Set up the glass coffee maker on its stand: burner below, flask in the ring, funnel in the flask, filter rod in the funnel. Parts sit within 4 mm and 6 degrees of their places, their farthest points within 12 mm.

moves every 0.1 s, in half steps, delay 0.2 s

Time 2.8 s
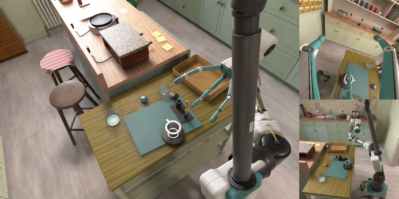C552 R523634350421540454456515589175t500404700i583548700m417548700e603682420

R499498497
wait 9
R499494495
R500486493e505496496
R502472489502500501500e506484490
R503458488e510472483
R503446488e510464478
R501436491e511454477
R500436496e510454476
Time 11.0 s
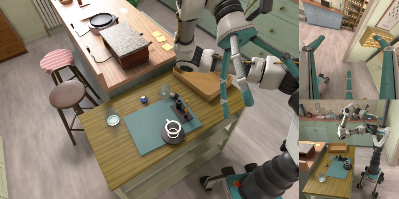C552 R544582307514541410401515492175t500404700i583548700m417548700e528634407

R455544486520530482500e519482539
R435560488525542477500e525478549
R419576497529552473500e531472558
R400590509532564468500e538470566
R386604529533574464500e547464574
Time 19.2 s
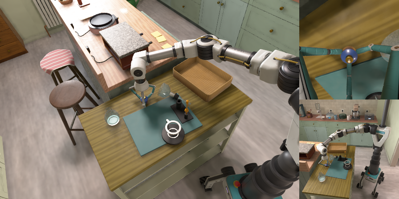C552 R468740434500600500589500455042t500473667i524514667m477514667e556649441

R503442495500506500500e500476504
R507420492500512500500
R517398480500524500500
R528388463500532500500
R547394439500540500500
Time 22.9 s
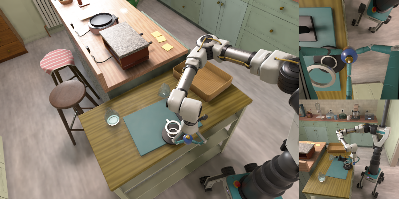C552 R524732360501600500490500400042t500473667i524514667m476514667e556649442

R448498537
R445498540
R446498538
R451496536501500503500
R461496528
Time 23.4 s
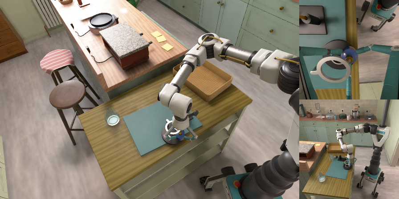C552 R513732368501600500490500400042t500473667i524514667m476514667e558648443

R473496519
R488498509
R496502502
R501504498
R503508499
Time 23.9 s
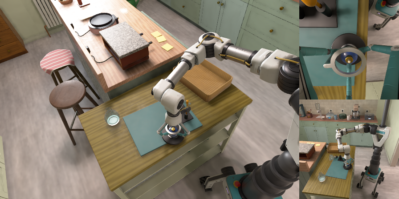C552 R507732372500600500490500400042t500473667i524514667m476514667e558648444

R502508497
R503508499
hold
hold
R501498498
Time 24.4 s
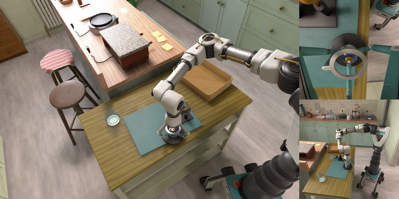C552 R507734372500600500490500400042t500473667i524514667m476514667e558649443

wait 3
Rt500506497i493496497m507497497
Rt500502499i498498499m503499499
Rt500499500i501500500m499500500
Rt500498500i501501500m499500500
Rt500498502i501501500m498501500
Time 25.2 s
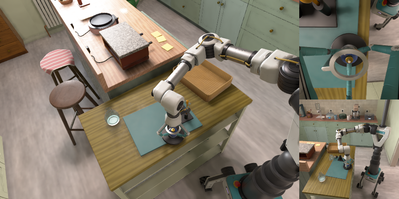C552 R507734372500600500490500400044t500472667i525514667m475514667e558649443

Rt500498504i502501502m498501502
Rt500497508i502501506m497502506
Rt500498505i502501506m498501506
Ri501501504
hold
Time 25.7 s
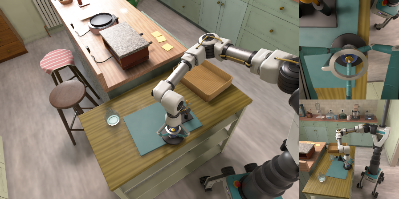C552 R507734372500600500490500400052t500468674i528516672m472516672e558649443

Rt500499500m500500501
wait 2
R504490498
R504482498
R502474497
R501470498
R501468498
R503466499t500497508i503501508m497502507e503480506
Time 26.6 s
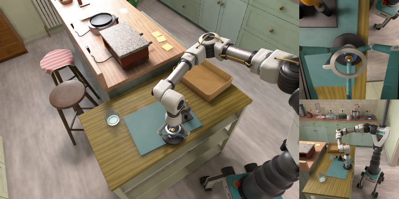C552 R507732372500600500490500400053t500467674i528517674m472516674e558648444

R503466499t500491523i508504523m493504522e501482503
R501466498t500488523i510506523m490506523
R502462497t500490514i508505514m492505514
R501452498t500484505i513508506m487508506
R501432498t500486502i512507502m488507502
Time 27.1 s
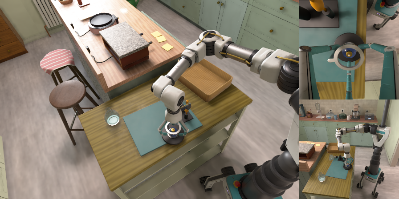C552 R507725372500600500490500400076t500456697i538522696m462522696e558645444

R503414499t500490501
R504406498
R501412498501498505500
R489430503502496508500
R472446509504494514500
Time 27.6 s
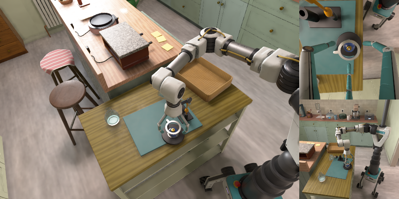C552 R507710372500600500490500400105t500441700i551530700m449529700e558640445

R440462520504494516500
R411474529504494516500
R391484536504494516500
R383492538504492516500e481492484
R380494539506492517500
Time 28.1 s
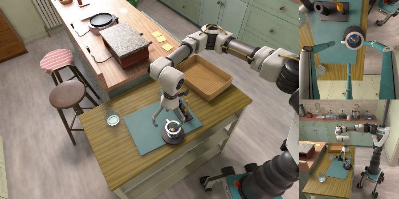C552 R493700377489599502495502400105t500441700i551530699m449530700e557637444

R379496541506492517500
R379496541505492519500
R379496541505492519500
R381496542506492522500
R379494541506492522500
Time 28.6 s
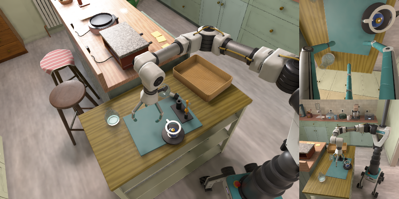C552 R469700385479598504500504400105t500441700i551530699m449530700e551636439

R379496541506494522500
R379496541505494519500
R385496539505494519500
R391496536505492519500
R407496532504494516500
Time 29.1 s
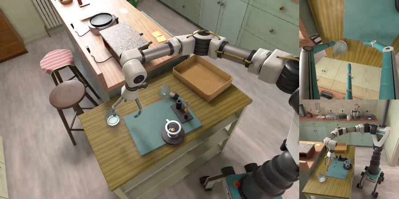C552 R440700395465593506504508400105t500441700i551530699m449530700e544637432

R425496526505494515500
R446496517503496511500
R466496510502498508500
R484496504
hold
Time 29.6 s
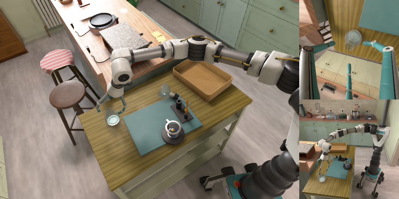C552 R424699400457590507507511401105t500441700i551530699m449530700e540638426

hold
hold
R503508499
R503524499
R503554499e499520497
R502580497
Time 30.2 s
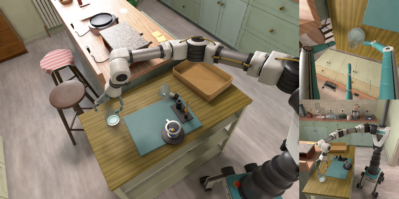C552 R422700401455589507507511401105t500441700i551530699m449530700e539639425

R502596497
R502596497
R504584498
R504568498t500502500i498498500m502498500
R504548498t500504500i496497500m504497500
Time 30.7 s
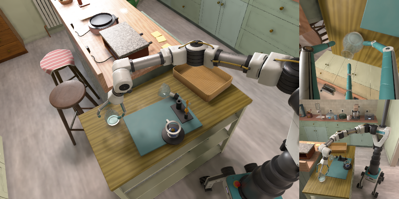C552 R422719401456589507507512401105t500441700i551530699m449530700e539646424

R504534498t500505500
Rt500505500i496498500m504498500
Rt500505500i496498500m504498500
Rt500505500i496498500m504498500
Rt500505500i496498500m504498500
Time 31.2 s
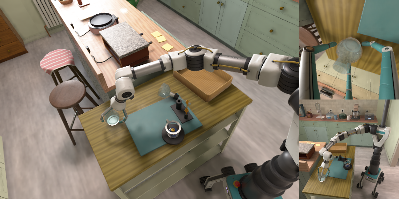C552 R422727401455589507507511401094t500447700i547527699m454527700e539649423

Rt500505500i496498500m504498500
Rt500499500i496498500m504498500
Ri500499500m504498500
Rt500506499i493496499m507496499
Rt500513498i485492498m514492498
R503498499t500518498i478488497m520488497
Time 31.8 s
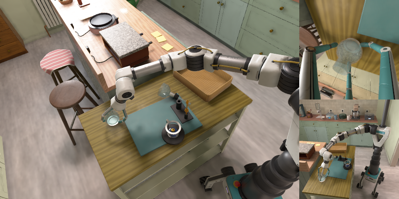C552 R422727401455589507507511401086t500450700i543524700m459524700e539649423

Rm521488497
R504496498
R504486498m521489496
R504472498
R504446498
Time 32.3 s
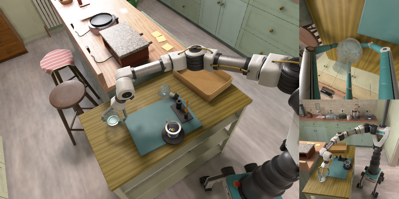C552 R422727401456589507507511401082t500453699i541524699m460523699e539649423

R507422495500498500500
R522400490500496500500
R542390483500494500500
R571400477500494500500
R597420468500494500500
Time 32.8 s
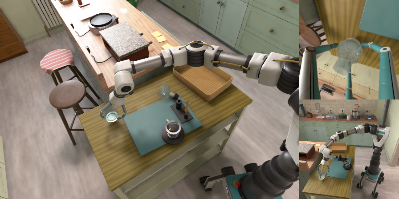C552 R425712400455589506509511401082t500453699i542524700m460524699e541643427

R615450461500494500500
R625472457500494500500
R630486455499494497500e558492555
R630494455499494497500e557492549
R631496454e556490547
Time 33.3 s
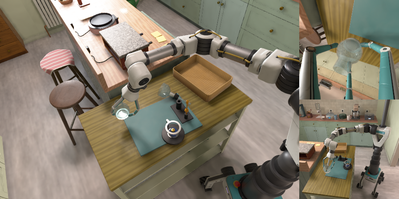C552 R447701392454589505513512402082t500453699i542524700m460524699e553639441

R631496454498496499500
R631496454499496497500
R630496455499494497500
R630494455501494498500
R628494454501494498500
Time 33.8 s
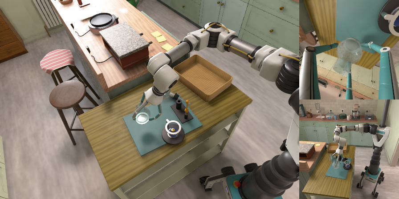C552 R474701383455589503516511402082t500453699i542524700m460524699e564637449

R626494455i478488496m521489496
R619496458499496497500
R603496465498496499500e531490518
R584496470498496499500i479489496
R560496480
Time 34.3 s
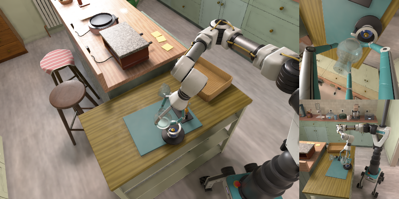C552 R499700375455589501520511403082t500453699i542524699m460524699e571637453

R540496484
R522498490501498498500
hold
hold
hold
